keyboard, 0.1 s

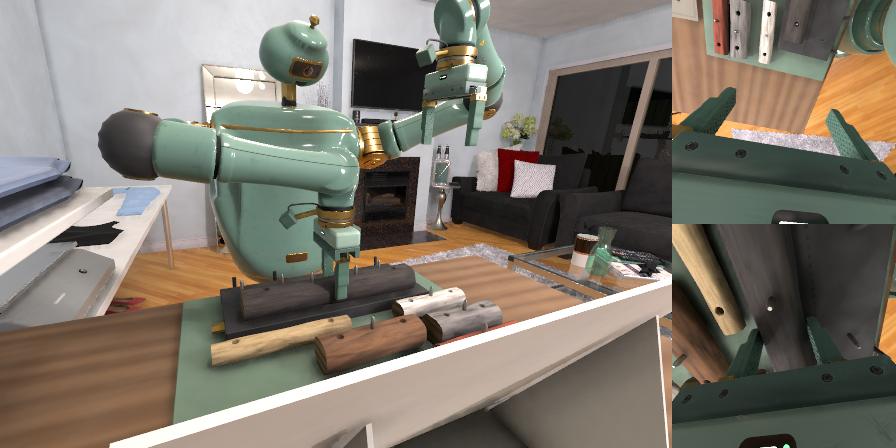R 3 268 534, 0 100 1, -39 0 92, 54. L 213 -5 613, 1 100 0, -39 0 92, 110. Base. Camera 332, 1 27 96, 100 -2 0

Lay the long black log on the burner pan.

R> f1 z14
